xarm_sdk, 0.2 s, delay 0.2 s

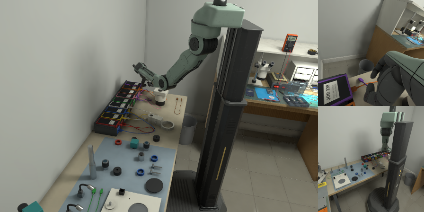R 322 -636 840, 14 -26 -96, -88 -47 -1, 6, tips 22 39 128, 24 74 131, 8 52 89, -14 49 79. Base. Camera 406 1177 1745, -9 -85 -52, -100 7 6
arm.set_servo_cartesian([322.3, -636.1, 840.5, -179.6, -17.0, -62.1])
arm.set_gripper_position(42)
arm.move_thumb(21.9, 38.6, 128.4)
arm.move_index(23.7, 74.4, 130.6)
arm.move_middle(8.2, 52.4, 89.2)
arm.move_ring(-13.7, 48.7, 79.5)
base.move(0.0, 0.0, 0.0)

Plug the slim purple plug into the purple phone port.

arm.set_servo_cartesian([322.9, -629.5, 839.6, -179.8, -16.2, -75.3])
arm.move_thumb(21.9, 38.5, 128.6)
arm.move_index(23.4, 74.3, 130.6)
arm.move_middle(8.1, 52.5, 89.4)
arm.move_ring(-13.7, 48.7, 79.6)
base.move(0.1, 0.0, 0.0)
